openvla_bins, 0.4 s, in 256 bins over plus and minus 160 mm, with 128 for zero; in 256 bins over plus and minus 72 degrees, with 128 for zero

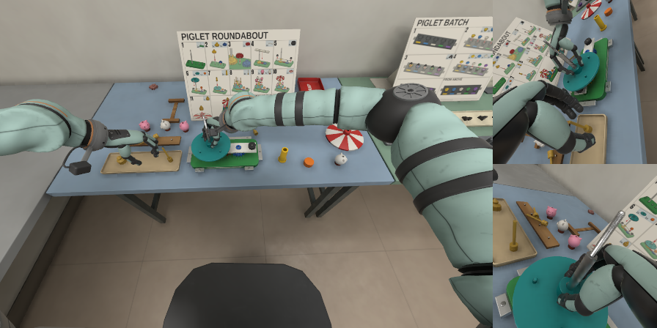R -118 -74 575, -31 67 68, -53 -72 46, 21, tips 13 22 104, 21 55 105, 5 57 105. L -275 -19 482, 0 55 84, -72 58 -38, 32, tips 13 -17 104, 20 -61 106, 5 -61 105. Base. Head 1 46. Camera 518, 0 -54 -84

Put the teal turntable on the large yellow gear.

131 120 120 128 128 128 78 126 112 132 129 137 130 129 138 131 128 128 128 128 128 128 102 128 128 128 128 128 128 128 128 128 128 128 128 128 128
